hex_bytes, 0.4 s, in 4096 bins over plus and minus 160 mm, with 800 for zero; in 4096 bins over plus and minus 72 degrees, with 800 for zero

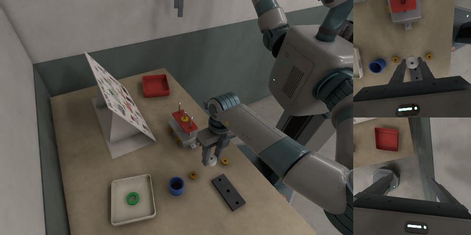R 16 347 1153, 0 100 0, -15 0 99, 128. L 140 625 410, 0 100 0, 88 0 47, 42. Base. Camera 694, 2 71 71, 100 -2 0

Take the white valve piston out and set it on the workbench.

800800800800800800000804807979800800800B7E800800800
